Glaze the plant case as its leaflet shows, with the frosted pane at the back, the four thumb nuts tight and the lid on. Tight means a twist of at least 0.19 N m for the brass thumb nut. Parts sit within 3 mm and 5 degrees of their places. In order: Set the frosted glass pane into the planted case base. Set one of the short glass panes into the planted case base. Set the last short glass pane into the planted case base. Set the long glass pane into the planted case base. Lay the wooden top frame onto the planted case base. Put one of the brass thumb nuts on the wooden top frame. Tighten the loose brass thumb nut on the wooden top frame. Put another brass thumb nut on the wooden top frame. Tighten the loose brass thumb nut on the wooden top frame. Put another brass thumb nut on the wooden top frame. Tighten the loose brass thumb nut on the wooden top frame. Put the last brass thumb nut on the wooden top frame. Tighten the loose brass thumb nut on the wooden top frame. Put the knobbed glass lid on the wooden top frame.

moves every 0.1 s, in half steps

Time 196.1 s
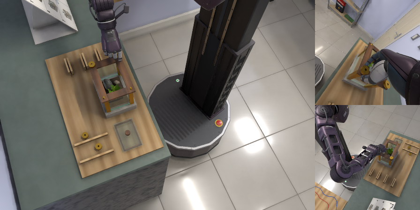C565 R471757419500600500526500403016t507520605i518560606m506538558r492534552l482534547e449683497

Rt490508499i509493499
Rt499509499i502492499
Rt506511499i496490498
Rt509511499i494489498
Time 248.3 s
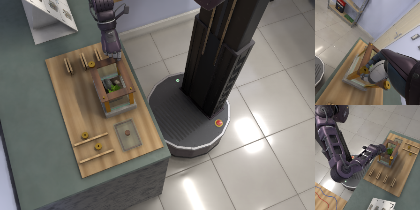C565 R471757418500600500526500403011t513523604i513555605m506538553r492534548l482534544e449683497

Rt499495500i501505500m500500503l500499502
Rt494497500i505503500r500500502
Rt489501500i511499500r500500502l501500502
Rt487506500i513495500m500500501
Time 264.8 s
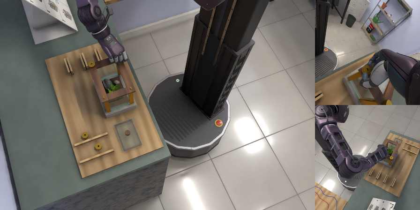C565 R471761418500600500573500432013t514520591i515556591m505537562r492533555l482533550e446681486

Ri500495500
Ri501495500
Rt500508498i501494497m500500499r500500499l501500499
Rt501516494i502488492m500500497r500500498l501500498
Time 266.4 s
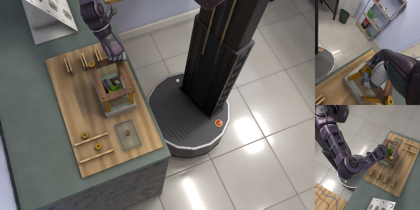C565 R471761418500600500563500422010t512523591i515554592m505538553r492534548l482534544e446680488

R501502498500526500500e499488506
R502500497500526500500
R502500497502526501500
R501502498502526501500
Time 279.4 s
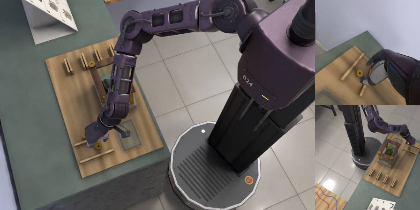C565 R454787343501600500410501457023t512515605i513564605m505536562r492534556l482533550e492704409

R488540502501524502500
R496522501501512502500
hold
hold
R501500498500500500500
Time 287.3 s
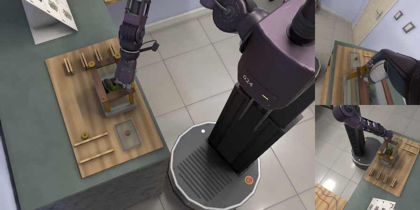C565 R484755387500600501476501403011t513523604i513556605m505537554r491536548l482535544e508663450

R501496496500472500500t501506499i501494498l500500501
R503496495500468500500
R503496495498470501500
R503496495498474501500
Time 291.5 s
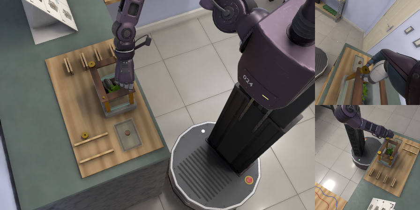C565 R484754386500600501502501400011t512523604i513556605m506537556r492535550l482534545e506664449

R505504496
R507506496500508500500
R505506496500518500500
R503504497500528500500
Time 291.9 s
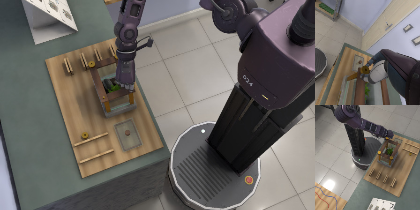C565 R485755386500600500495501400011t512523604i513556605m506537556r492535550l482534545e506664449

R502502499501532502500
R503502497501530502500
R505500494500526500500
R505500494500522500500
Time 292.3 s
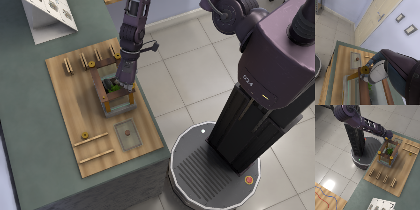C565 R485756387500600500475500403011t512523604i513555605m506537556r492535550l482534545e507662449

R503500495500520500500
R501502496500520500500
R501506498500522500500
R501506498500516500500
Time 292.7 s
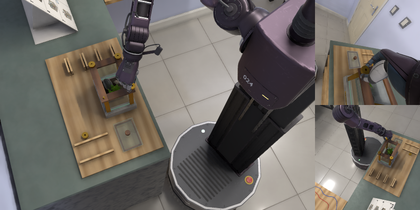C565 R485756386500600500461500408011t512523604i513555605m506537556r492535550l482534545e509665451

R501506498500508500500
R501506498
hold
hold
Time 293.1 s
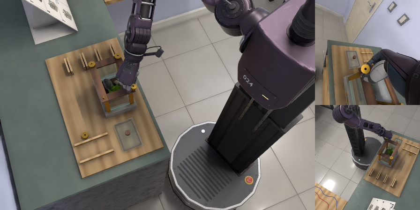C565 R485757386500600500458500409009t513524604i513554605m506537556r492535550l482534545e509666451

R501500498t500503500
Rm500499501
hold
Rm500500501e493496498
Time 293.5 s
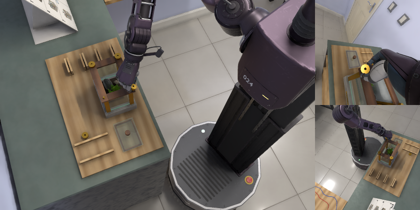C565 R485757386500600500458500409008t513524604i513554605m506537557r492535550l482534545e509666451

Rt500504499l500500501
hold
hold
hold
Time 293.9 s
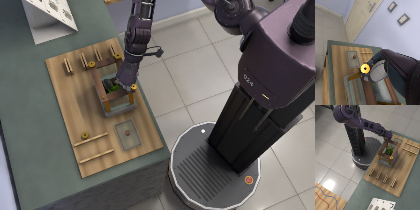C565 R485757386500600500458500409008t513525604i513554605m506537557r492535551l482534546e508665450

Ri500497499
hold
Ri500496499
hold
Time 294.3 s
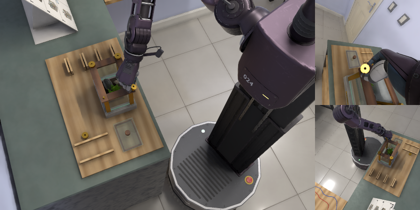C565 R485757386500600500458500409007t512525604i513553605m506537557r492535551l482534546e508665450

R502494499500488500500m500500499l500500499
R500490500500476500500
R500490500500468500500
R499490496501466502500t501504499r500500499
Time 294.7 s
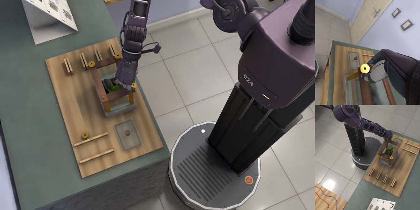C565 R485756387500600500468500405007t512525604i513553604m506537556r492535551l482534546e507662449

R498492494501462502500
R500494494498462499500i501496499e497506497
R504494493497464497500i501495499m500500499e502514499
R502490493498472499500t500504499r500500499l500501499e502508501
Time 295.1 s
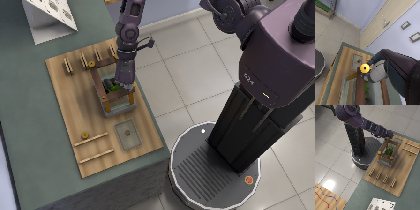C565 R484755386500600500495500400006t513526604i513553604m506537556r492535550l482534545e505662448

R501494496500486500500t500505499m500500499e434432424
Rt500505499i500497499m500500499e433428422
R503500495500498500500t500504499i500497499r500501499e433428422
Rt499499502i499501502m499500507r500499506l501498506e433430422
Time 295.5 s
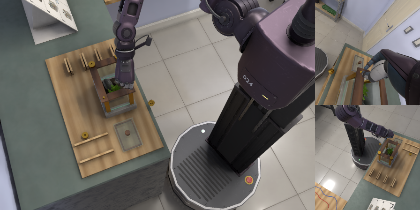C565 R484754386500600500501500400000t513531603i514548603m506537555r492535549l482535544e505662448

Rt499499502e433428422
Rt500500502i500500502e433428422
Rt500504500i500496500m500500502e433428422
Rt500506500i501494500e433428422
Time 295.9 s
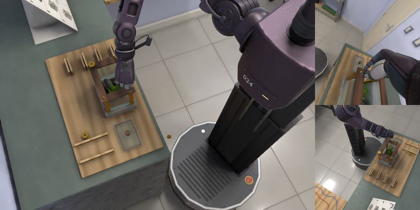C565 R484754386500600500501500400000t513531605i513548606m505537562r492534555l482533550e505662448

Rt500506500i501494500e433428422
Rt501505498i501495498l500500499e433428422
Rt501510496i502489496m500500498r500500498l500500498e433428422
Rt501506498i501494498m500500497e433428422
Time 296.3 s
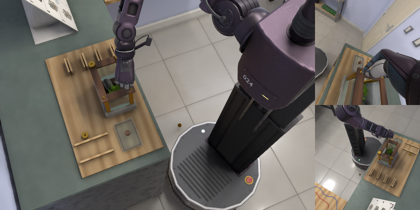C565 R484754386500600500501500400000t513535604i514544605m505536562r492534555l482533549e505662448

Rr500500498l501500498e433428422
Rm500500497r500500498l501500498e433428422
Rr500500498e433428422
R501500498500500500500l500501499
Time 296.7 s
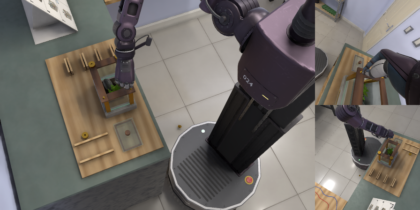C565 R484754386500600500501500400000t512535605i514544606m505537558r492534552l483533547e505662448

hold
Rt501505498i501495498l500501499
hold
hold
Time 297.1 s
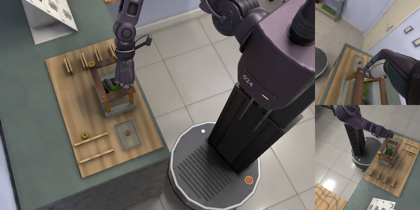C565 R484754387500600500501500400000t513535604i515544605m505537558r492534551l482534546e505662448

Rt500504498
hold
Ri500496499
hold
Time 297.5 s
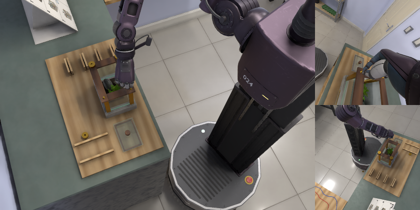C565 R484754387500600500501500400000t512535604i514544606m505537558r492534551l482534546e505662448

hold
R509488502t500501499i500499499l500500501
R521470508t500491501i499509501m500500502r500500502
R528462510t500481501i499519501m500500504r500501503l500499502
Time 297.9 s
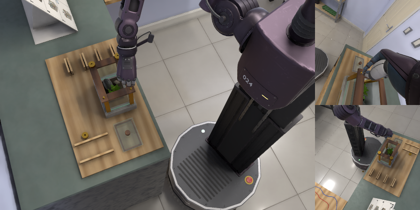C565 R487750388500600500501500400000t512531604i514548606m505536559r492534552l482534547e506659448

R526466511t500479500i499520500m500500502l500499503
R519478507t500486499m500500502r500500502
Rt500494499i499506499m500500502
R501498498l500500501
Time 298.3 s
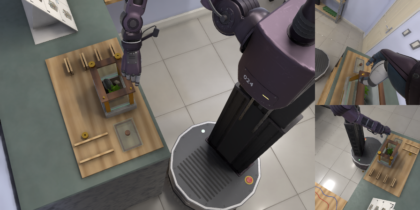C565 R490747390500600500500500400024t512514604i513565606m505536562r492534555l482533549e509653450

Rr500499501
Ri500499500
hold
hold
B497500498
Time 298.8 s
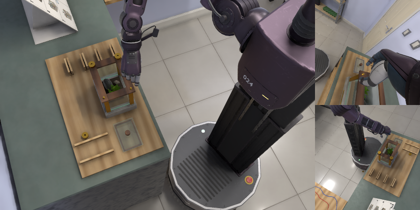C565 R490747390500600500501500400024t512514604i512565606m505536562r492533556l482533550e509653450

B489501492
B479503484
B468505476
B459506469
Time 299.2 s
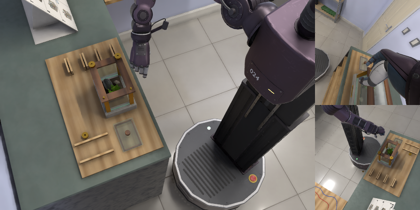C565 R499747400501600501495501400024t512514604i512565606m505536562r492533556l482533550e520653458

B450507463
B445508459
B441510456
B439510454
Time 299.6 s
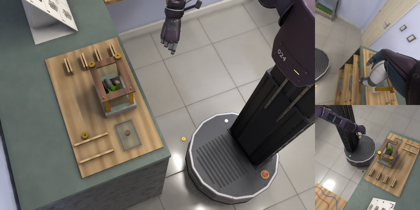C565 R526747425500600500483500402024t512514604i512565606m505536562r492533556l482533550e551653478

B438510453
B439510454
B444509457
B449508461
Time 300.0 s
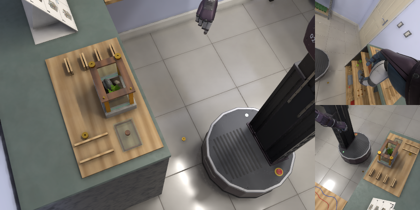C565 R557746446500600500469500405024t512514604i512565606m505536562r492533556l482533550e589653495

B456507466
B464505473
B473504480
B484502489
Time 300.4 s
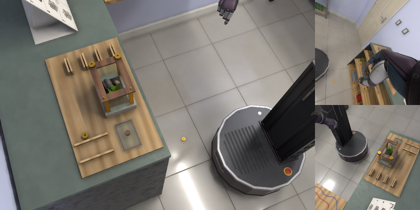C565 R575746456500600500462500407024t512514604i512565606m505536562r492533556l482533550e614653504

hold
hold
hold
hold
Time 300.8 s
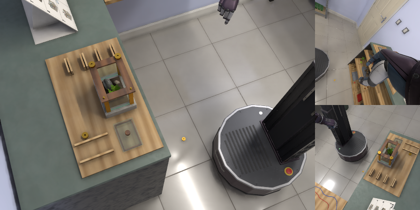C565 R575747456501600500462500407024t512514604i512565606m505536562r492533556l482533550e616653504

hold
hold
hold
hold
